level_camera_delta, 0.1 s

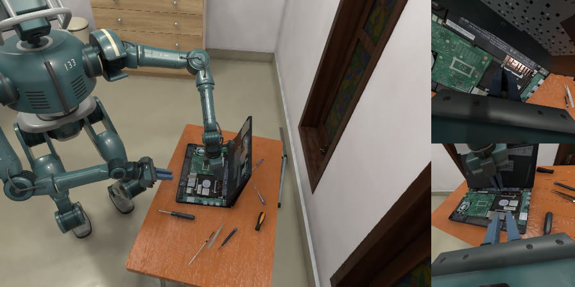R -137 938 740, 84 47 27, 30 1 -95, 14. L 50 998 809, 13 99 -1, 24 -4 -97, 9. Base. Camera 1069, 4 71 70, 100 -5 0

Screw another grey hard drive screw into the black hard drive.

R500500500 L500500499492441501491 B500500500
